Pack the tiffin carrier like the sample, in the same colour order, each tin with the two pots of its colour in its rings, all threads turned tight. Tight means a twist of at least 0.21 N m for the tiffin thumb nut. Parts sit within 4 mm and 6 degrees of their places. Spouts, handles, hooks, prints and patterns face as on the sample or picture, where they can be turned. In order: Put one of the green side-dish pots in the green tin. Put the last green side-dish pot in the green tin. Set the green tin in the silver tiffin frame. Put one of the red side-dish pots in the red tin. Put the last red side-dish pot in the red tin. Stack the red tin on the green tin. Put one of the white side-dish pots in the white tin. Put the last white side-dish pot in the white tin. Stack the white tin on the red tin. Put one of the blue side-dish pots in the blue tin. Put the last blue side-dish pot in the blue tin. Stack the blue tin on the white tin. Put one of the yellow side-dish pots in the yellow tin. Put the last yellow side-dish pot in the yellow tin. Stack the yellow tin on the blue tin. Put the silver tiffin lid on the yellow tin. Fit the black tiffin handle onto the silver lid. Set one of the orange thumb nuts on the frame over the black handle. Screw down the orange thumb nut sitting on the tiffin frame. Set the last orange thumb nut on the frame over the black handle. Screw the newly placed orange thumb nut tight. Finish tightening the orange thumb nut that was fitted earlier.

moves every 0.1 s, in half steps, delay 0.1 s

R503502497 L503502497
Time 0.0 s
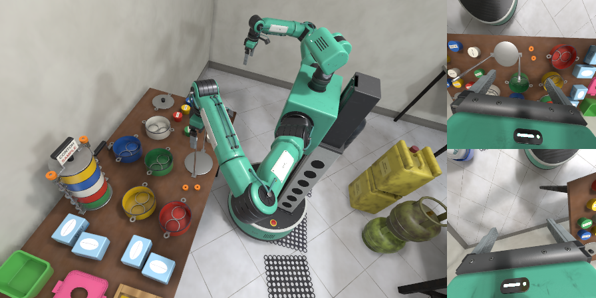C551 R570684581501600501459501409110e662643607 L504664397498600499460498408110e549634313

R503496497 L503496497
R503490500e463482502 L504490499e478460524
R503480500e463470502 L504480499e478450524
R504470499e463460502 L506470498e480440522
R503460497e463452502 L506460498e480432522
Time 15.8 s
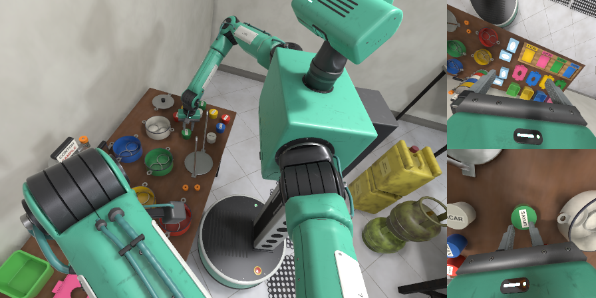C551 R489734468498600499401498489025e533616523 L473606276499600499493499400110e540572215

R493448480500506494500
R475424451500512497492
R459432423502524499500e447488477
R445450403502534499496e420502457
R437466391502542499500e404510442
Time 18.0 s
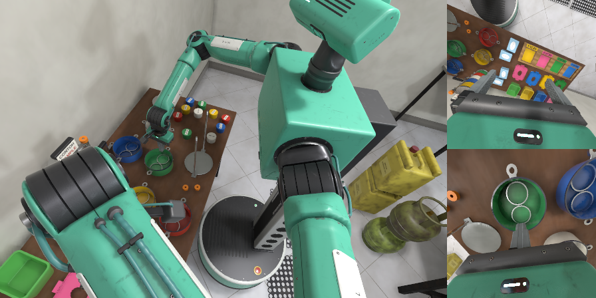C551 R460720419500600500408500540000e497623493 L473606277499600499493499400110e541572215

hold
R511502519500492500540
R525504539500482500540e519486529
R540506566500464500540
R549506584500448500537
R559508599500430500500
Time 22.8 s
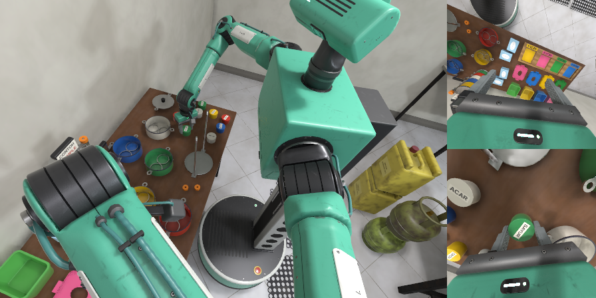C551 R484725459501600499415501447052e527614520 L473606277499600499493499400110e541572215

R450448412500570500500
R444466398500588500500
R442474397501594502500
R442482400501588502500e424524434
R445488403498576501500
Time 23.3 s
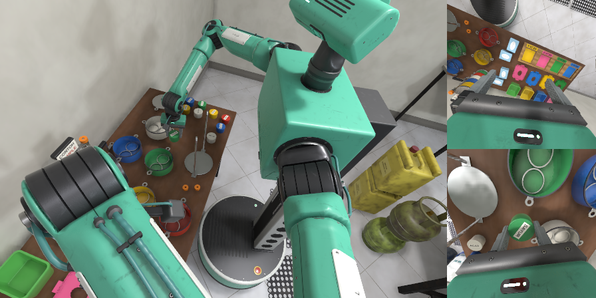C551 R469716434501600500402501517052e509619507 L473606277499600499493499400110e540572215

R452500415498550501500
R462512433500524500500
R477520457500508500500
R490520479
R498514494
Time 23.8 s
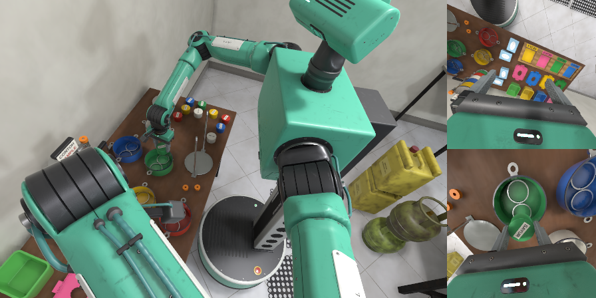C551 R461720418501600500409501540052e498625494 L473606277499600499493499400110e541572215

hold
hold
hold
hold
R501516504
R501536504498500501500
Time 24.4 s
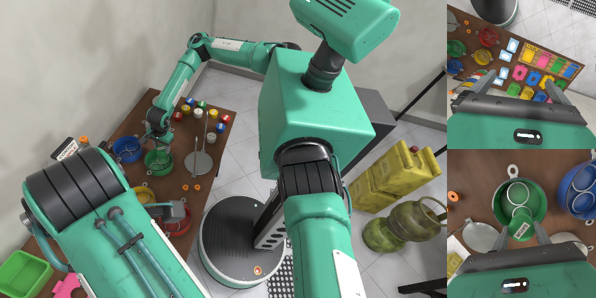C551 R460723419501600500408501540052e498626493 L473606277499600499493499400110e541572215

R503550503
R501552502
R501544502
R501530502
R501522502
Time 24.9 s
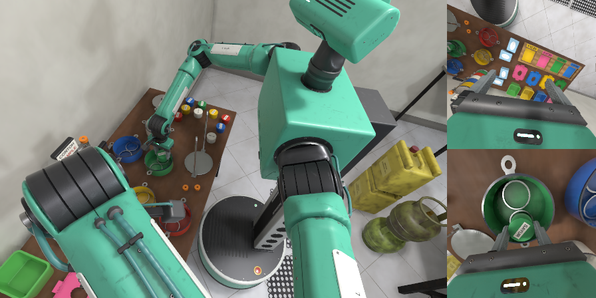C551 R460734419500600500408500540052e499633490 L473606277499600499493499400110e541572215

R503518500
R503510503
hold
hold
R501500502
R501500502500500500512
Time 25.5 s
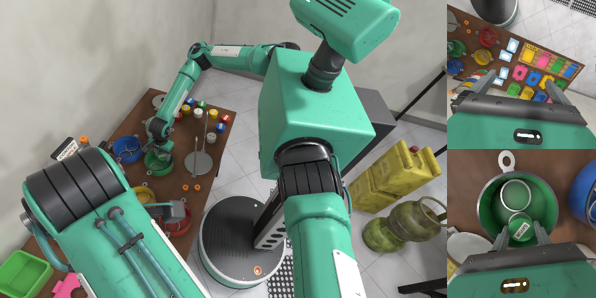C551 R460736419500600499408500540052e499634489 L473606277499600499493499400110e541572215

hold
R503494500
R503472500e495484504
R503448503e495468512
R506420513
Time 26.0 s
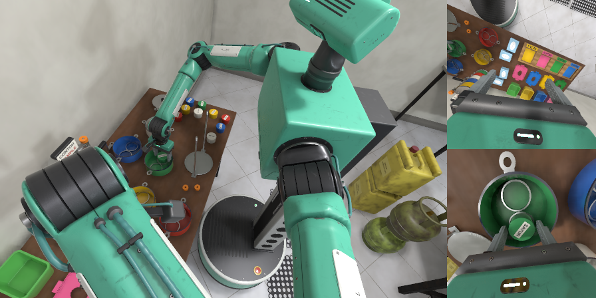C551 R460733419500600500408500540064e499631491 L473606277499600499493499400110e541572215

R515402527
R527412561500498500500
R540438592500492500500
R549470615500488500500
R554492624500484500500e590468579
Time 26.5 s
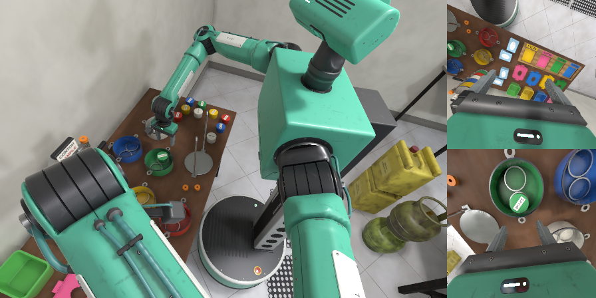C551 R466713433500600499407500537064e511618509 L473606277499600499493499400110e541572215

R555508628502480499500e593472571
R557516630502478499500e597476563
R557520630502476499500e599478556
R557518630500476500500e601476549
R557518630500476500500e596476540
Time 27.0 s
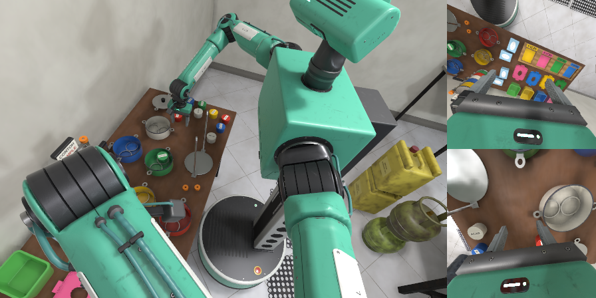C551 R480716467500600500402500518064e538612525 L473606277499600499493499400110e541572215

R557518630501474502500
R555518628501474502500
R555518628502476499500
R553518625502478499500
R550516619502482499500
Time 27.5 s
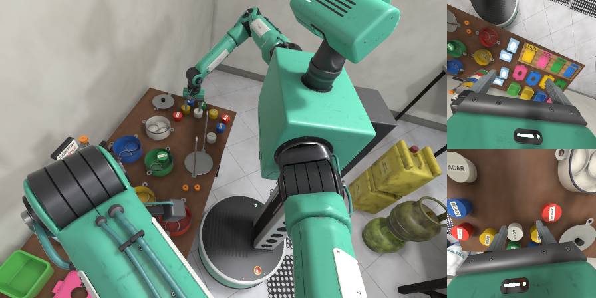C551 R496722504500600500400500494064e561607532 L473606277499600499493499400110e540572215

R546514605501486502500
R538510586501488502500
R529508562
R519504541502496499500
R510502521
